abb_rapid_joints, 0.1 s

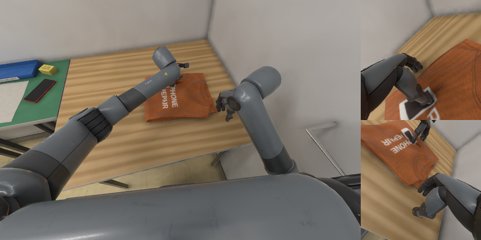R joints -3 27 -14 140 21 -106 24, 409 -219 82, -25 -3 -97, 96 12 -25, 45, tips 17 16 124, 26 77 125, 6 78 125, -15 78 121. L joints 53 14 -53 66 22 -63 56, 702 -25 24, 0 -5 -100, -100 6 -1, 79, tips 17 2 123, 28 -93 125, 6 -93 125, -17 -93 121. Torso joints 626. Base. Camera 117 -7 564, 50 -5 -86, -10 -99 0
T_ROB_R: MoveAbsJ [-2.5,26.6,-13.6,140.1,21.3,-106.0,23.7], vmax, fine, tool0;
T_ROB_R: g_MoveTo 44.6;
T_ROB_R: Set_thumb [16.8,16.4,123.6];
T_ROB_R: Set_index [26.3,77.5,124.9];
T_ROB_R: Set_middle [5.6,77.5,124.5];
T_ROB_R: Set_ring [-15.3,77.7,121.4];
T_ROB_L: MoveAbsJ [52.9,13.6,-53.3,65.6,21.7,-63.1,56.1], vmax, fine, tool0;
T_ROB_L: g_MoveTo 78.8;
T_ROB_L: Set_thumb [16.9,2.3,123.0];
T_ROB_L: Set_index [27.8,-92.9,124.9];
T_ROB_L: Set_middle [5.6,-93.0,124.7];
T_ROB_L: Set_ring [-16.7,-92.7,121.0];
Set_torso [625.8];
Set_base [0.0,0.0,0.0];

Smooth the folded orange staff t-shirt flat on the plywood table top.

T_ROB_R: Set_thumb [16.7,16.6,123.6];
T_ROB_R: Set_index [26.4,77.6,124.9];
T_ROB_R: Set_middle [5.6,77.4,124.5];
T_ROB_R: Set_ring [-15.4,77.7,121.4];
T_ROB_L: MoveAbsJ [52.9,13.5,-53.3,65.4,21.6,-62.9,56.2], vmax, fine, tool0;
T_ROB_L: g_MoveTo 76.3;
T_ROB_L: Set_thumb [16.9,0.2,123.5];
T_ROB_L: Set_index [27.4,-93.1,124.8];
T_ROB_L: Set_middle [5.6,-92.6,124.7];
T_ROB_L: Set_ring [-16.6,-92.9,121.0];
